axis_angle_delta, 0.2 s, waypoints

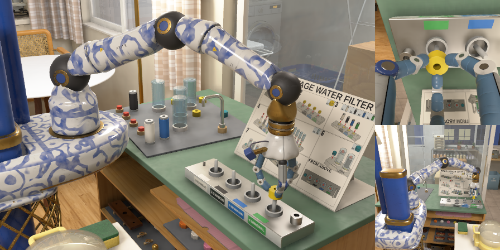R 357 -536 103, 0 0 -100, 53 85 0, 27, tips 0 -22 146, 19 10 146, -18 10 146. Base. Camera -337 -1198 659, 51 77 -38, 83 -56 -1

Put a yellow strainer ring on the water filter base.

position: -0.1 0.0 -1.4; rotation: -0.67 0.74 -0.06 0.3; gripper: 1.2; thumb: 0.0 1.3 -0.5; index: -1.4 -1.0 -0.8; middle: 1.3 -1.0 -0.7
base: 0.0 0.0 0.0
